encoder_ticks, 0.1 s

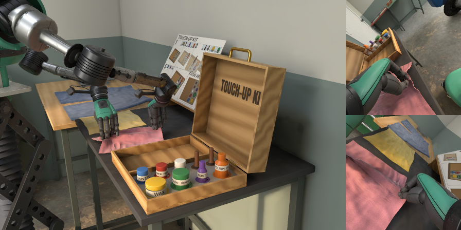R joints 26 60 -43 77 104 -56 -75, 444 -348 43, 0 0 -100, 42 91 0, 0, tips 12 46 124, 21 47 125, 4 58 125, -13 47 122, -28 49 109. L joints 48 -10 -87 67 -108 54 136, 254 -261 44, 0 -1 -100, 39 92 0, 0, tips 16 -38 123, 22 -52 126, 5 -50 125, -12 -47 122, -28 -88 110. Torso joints 385. Base. Camera -451 -1261 509, 70 64 -31, 66 -75 -3
2349,2735,1560,2925,3228,1414,1200,0,12,46,124,21,47,125,4,58,125,-13,47,122,-28,49,109,2595,1938,1056,2815,819,2658,3593,0,16,-38,123,22,-52,126,5,-50,125,-12,-47,122,-28,-88,110,385,0,0,2048

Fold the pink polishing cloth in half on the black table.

2349,2739,1561,2929,3228,1413,1204,0,21,87,101,19,27,114,5,46,120,-13,48,122,-28,50,109,2597,1939,1057,2819,819,2661,3597,0,20,-70,106,18,-26,113,5,-41,119,-12,-47,122,-28,-89,110,385,0,0,2048
